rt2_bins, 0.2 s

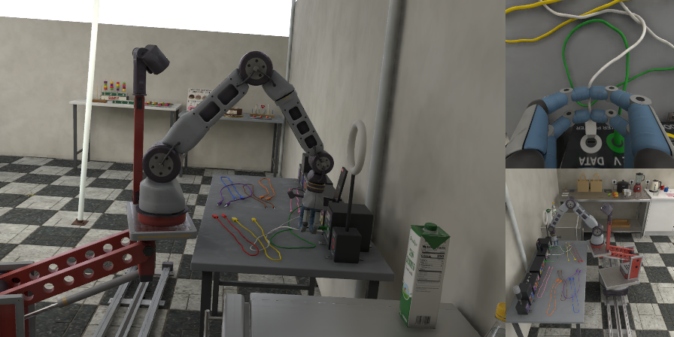R 772 -117 847, -11 2 -99, 26 97 -1, 0, tips 18 -7 132, 18 6 131, -18 7 131, -18 -8 131. Base. Camera 102 -1637 1420, 28 93 -21, 96 -28 7

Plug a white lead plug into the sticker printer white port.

0 133 127 128 128 129 128 255 129 129 127 128 128 127 128 127 126 128 129 126 128 128 128
